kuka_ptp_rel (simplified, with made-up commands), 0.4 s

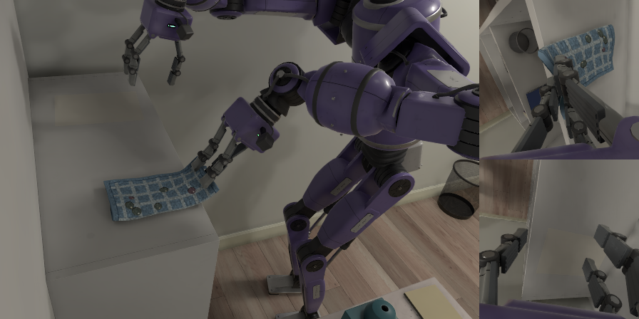R joints 105 23 -44 72 65 -107 137, 645 111 1189, 22 6 -97, 94 25 23, 89. L joints 52 102 -37 134 54 -65 -11, 534 349 1095, 63 17 -76, 74 19 65, 3. Torso joints 493. Camera 647 1003 1646, -21 -77 -61, -98 16 13

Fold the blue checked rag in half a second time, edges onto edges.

R: PTP_REL {A1 0.01, A2 -0.02, A3 0.00, A4 -0.09, A5 -0.01, A6 0.03, A7 -0.06}
R: GRIP(89.7)
L: PTP_REL {A1 13.03, A2 -8.03, A3 2.65, A4 -15.96, A5 24.82, A6 -18.06, A7 -19.64}
L: GRIP(0.0)
